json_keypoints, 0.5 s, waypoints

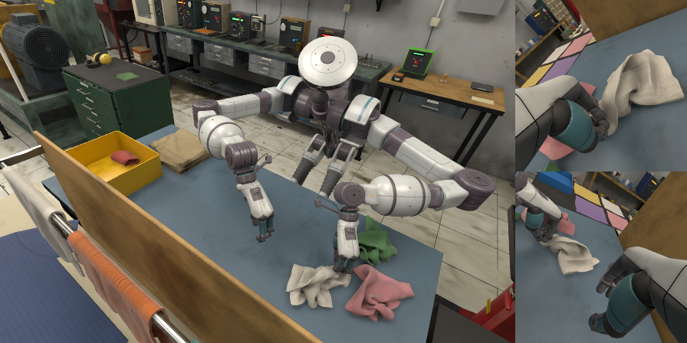R 815 141 136, 1 1 -100, 48 88 1, 40, tips 22 28 153, 30 88 155, 6 88 154. L 691 396 21, 2 2 -100, -76 -64 -3, 0, tips 22 -56 150, 31 -68 154, 6 -64 152. Base. Camera 1312 462 825, -65 -45 -61, -60 80 5
{"right": {"points": [814.3, 139.9, 255.5, 800.8, 115.1, 135.1, 829.4, 167.8, 135.9], "thumb": [21.5, 28.0, 153.4], "index": [29.7, 88.1, 154.9], "middle": [6.1, 88.5, 154.2]}, "left": {"points": [688.3, 393.0, 140.9, 683.6, 389.2, 20.6, 698.9, 402.1, 21.3], "thumb": [22.4, -56.5, 149.9], "index": [31.4, -68.3, 154.1], "middle": [6.3, -64.1, 151.7]}, "base": [0.0, 0.0, 0.000]}

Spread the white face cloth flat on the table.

{"right": {"points": [814.6, 140.0, 255.3, 801.1, 115.1, 134.9, 829.7, 167.9, 135.7], "thumb": [21.7, 27.9, 153.5], "index": [29.7, 88.7, 154.4], "middle": [6.1, 88.4, 154.2]}, "left": {"points": [686.1, 390.3, 139.4, 671.0, 378.9, 19.3, 700.8, 403.9, 19.5], "thumb": [21.5, -39.4, 153.4], "index": [28.7, -79.3, 154.9], "middle": [6.0, -79.2, 155.2]}, "base": [0.0, -0.1, 0.000]}
